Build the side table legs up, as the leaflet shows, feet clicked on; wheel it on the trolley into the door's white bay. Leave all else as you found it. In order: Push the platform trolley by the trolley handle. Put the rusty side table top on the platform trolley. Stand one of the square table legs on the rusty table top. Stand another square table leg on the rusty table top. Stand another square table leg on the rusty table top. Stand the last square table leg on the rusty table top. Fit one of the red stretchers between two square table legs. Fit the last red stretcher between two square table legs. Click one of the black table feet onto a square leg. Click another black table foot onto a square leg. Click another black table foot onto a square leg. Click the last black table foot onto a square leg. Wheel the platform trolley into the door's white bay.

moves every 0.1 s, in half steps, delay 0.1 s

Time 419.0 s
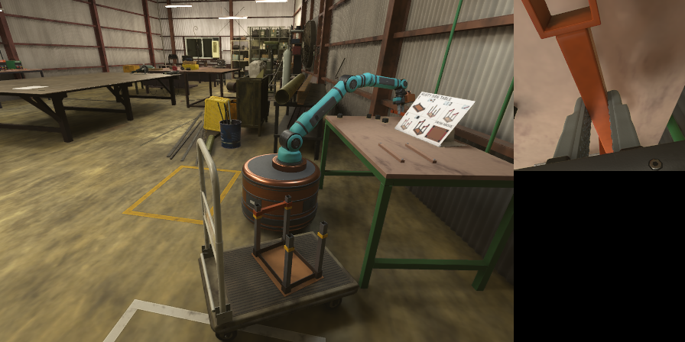C524 R792608795509593464599496515018

R402458439490502472500
R396462436490504472500
R395466434490504472500
R395466430490504472500
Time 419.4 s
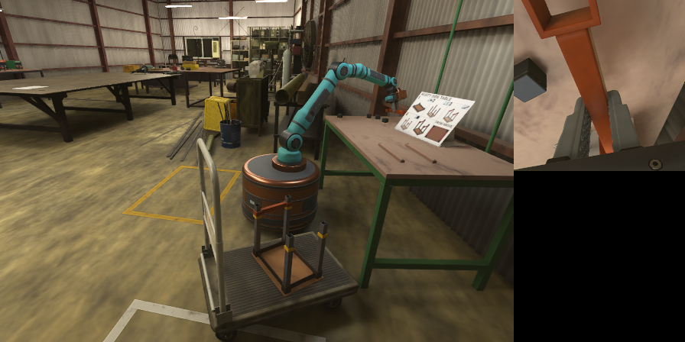C524 R776602785523588459597481514018

R396468424490502472500
R399470419492502475500
R401474415493502477500
R407478409493502479500
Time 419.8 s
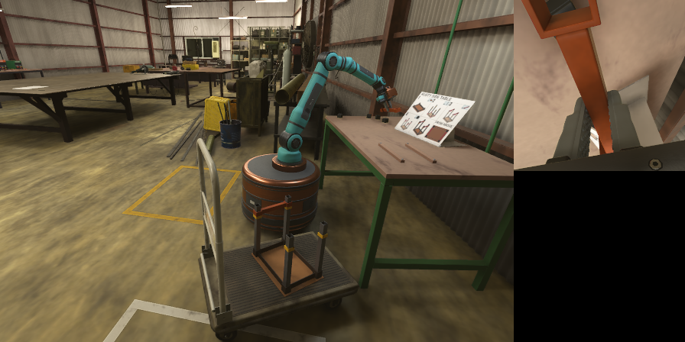C524 R757597771537581454593465514018

R409482405493502481500
R413484399493504483500
R416488397492504487500
R418490393492506489500
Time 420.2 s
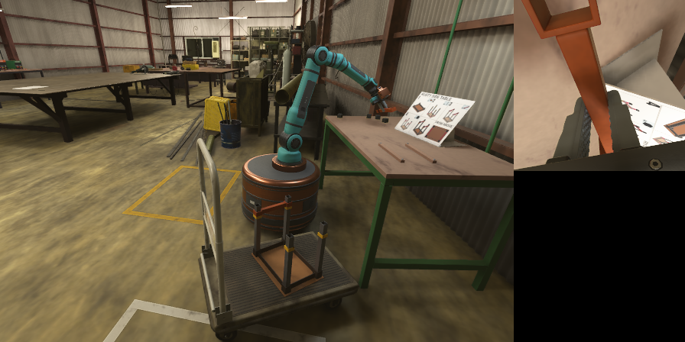C524 R739594751547573450587454515018

R421492392493506491500
R423492390495506491500
R425494388495506493500
R425496389495508495500
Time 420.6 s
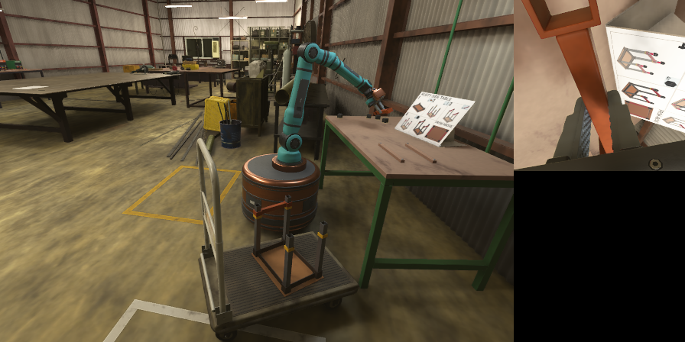C524 R725594731549568446585449513018

R426496387495508495500
R426496386496510497500
R427498387498510498500
R426500387498512500500
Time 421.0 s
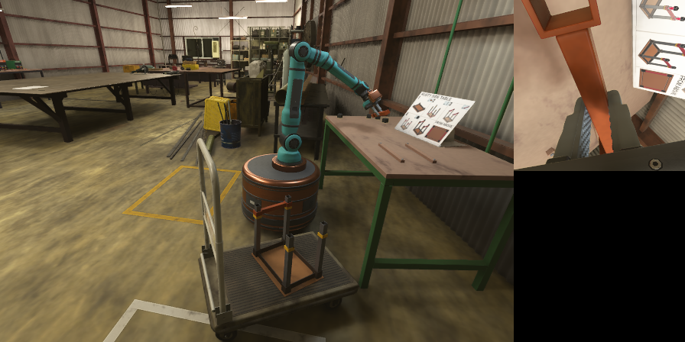C524 R711594710547566442585448510018

R426500389498512500500
R425500388496514500500
R423500387496514502500
R423500387496514502500
